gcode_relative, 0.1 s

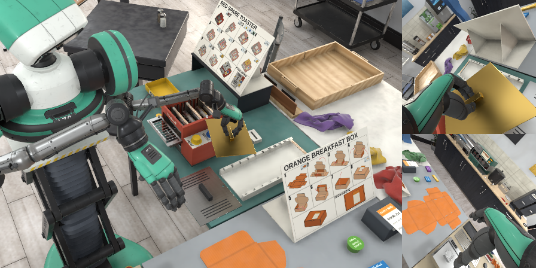R 482 87 520, 0 0 -100, 94 34 0, 96, tips 15 -12 123, 21 106 124, 4 106 125, -13 107 122, -28 104 102. L 165 587 204, 0 -1 -100, -44 -90 1, 9, tips 15 -34 124, 23 -57 125, 6 -57 125, -10 -43 56, -22 -42 51. Base. Camera 1061 -251 1320, -58 45 -68, 58 81 4

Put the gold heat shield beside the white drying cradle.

T2 G91 G1 X13.9 Y-0.3 Z-12.1 A-0.2 B0.0 C3.7 S0.0
